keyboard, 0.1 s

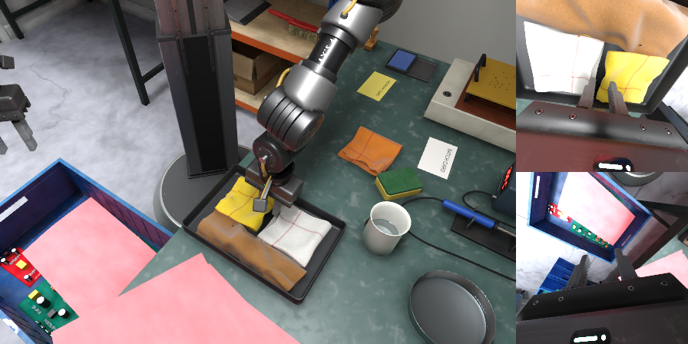R -474 531 477, 2 99 -10, 99 0 16, 45. L 27 684 436, -5 100 4, -83 -7 56, 24. Base. Camera 741, 0 79 61, 100 0 0

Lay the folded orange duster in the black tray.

L> d2 r6 z3
